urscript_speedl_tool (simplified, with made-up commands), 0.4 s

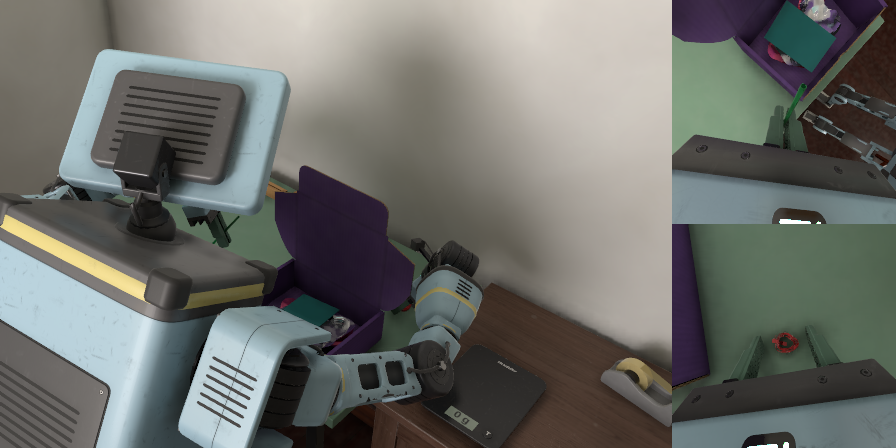R 206 983 1139, -40 85 35, 66 0 75, 59. L -197 806 1109, 33 94 -7, -20 0 -98, 4. Base. Camera 1000, 3 56 83, 100 -5 0

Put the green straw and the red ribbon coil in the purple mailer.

right: speedl(in_tool([0.000, 0.000, 0.001, 0.00, 0.00, 0.00]), a=5)
right: rq_move(132)
left: speedl(in_tool([0.000, 0.000, 0.000, 0.00, 0.00, 0.00]), a=5)
left: rq_move(239)
set_base([0.000, 0.000, 0.000])
